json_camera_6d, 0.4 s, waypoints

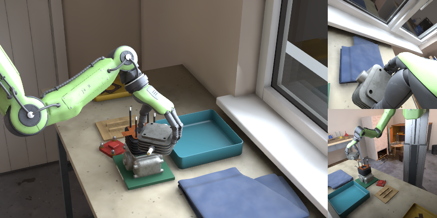R -16 64 1455, -6 91 41, 95 18 -26, 86, tips 15 -2 125, 21 99 126, 4 99 125, -13 99 121. Base. Camera 1039, 1 -86 -52
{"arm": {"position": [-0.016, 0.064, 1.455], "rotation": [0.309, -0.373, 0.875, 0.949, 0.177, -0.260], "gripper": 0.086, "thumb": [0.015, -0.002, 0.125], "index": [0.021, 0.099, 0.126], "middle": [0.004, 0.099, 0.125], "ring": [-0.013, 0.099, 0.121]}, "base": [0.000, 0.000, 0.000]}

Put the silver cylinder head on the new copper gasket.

{"arm": {"position": [-0.039, -0.009, 1.485], "rotation": [0.065, -0.399, 0.915, 0.997, 0.061, -0.044], "gripper": 0.071, "thumb": [0.015, 0.038, 0.122], "index": [0.020, 0.078, 0.128], "middle": [0.005, 0.088, 0.125], "ring": [-0.012, 0.092, 0.122]}, "base": [0.000, 0.000, 0.000]}
